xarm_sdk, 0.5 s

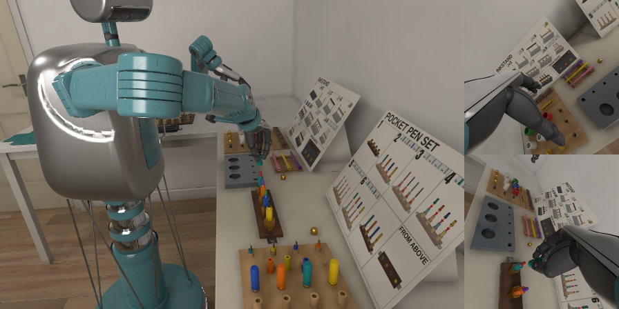R 468 -127 141, 5 5 -100, 61 79 7, 3, tips 15 37 124, 24 54 125, 6 55 125. L 409 238 225, 0 0 -100, -100 0 0, 96, tips 15 12 123, 21 -106 124, 4 -106 125. Base. Camera 388 -909 492, 0 92 -40, 100 -3 -7
right.set_servo_cartesian([467.5, -126.8, 141.1, 176.0, 0.2, 142.4])
right.set_gripper_position(27)
right.move_thumb(15.4, 36.6, 123.6)
right.move_index(24.0, 53.9, 124.8)
right.move_middle(5.7, 55.4, 124.7)
left.set_servo_cartesian([408.6, 238.3, 225.1, -179.9, 0.1, -90.0])
left.set_gripper_position(850)
left.move_thumb(15.2, 12.0, 123.1)
left.move_index(21.2, -105.7, 124.2)
left.move_middle(4.1, -106.2, 125.3)
base.move(0.0, 0.0, 0.0)

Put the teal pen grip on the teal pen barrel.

right.set_servo_cartesian([469.9, -113.8, 126.1, 175.4, 0.0, 146.6])
right.set_gripper_position(0)
right.move_thumb(15.9, 42.2, 122.0)
right.move_index(23.2, 51.5, 124.0)
right.move_middle(5.6, 51.9, 123.1)
left.set_servo_cartesian([408.7, 238.1, 225.0, -180.0, 0.1, -90.0])
base.move(-0.1, -0.1, 0.0)
